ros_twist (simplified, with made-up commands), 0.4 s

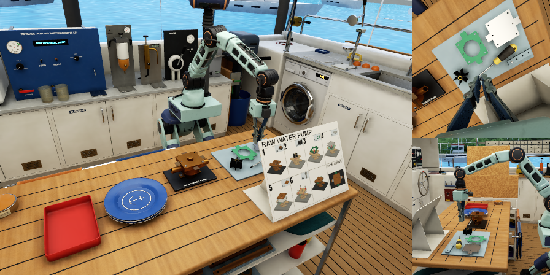R 590 54 148, 0 0 -100, 26 97 0, 8. Base. Camera 1385 -662 745, -75 43 -50, 47 88 5

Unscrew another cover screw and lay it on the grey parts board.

twist: {linear: {x: 0.054, y: 0.221, z: -0.009}, angular: {x: 0.01, y: 0.01, z: -1.93}}
gripper: {position: 0.000}
cmd_vel: {linear: {x: 0.000, y: 0.000}, angular: {z: 0.000}}
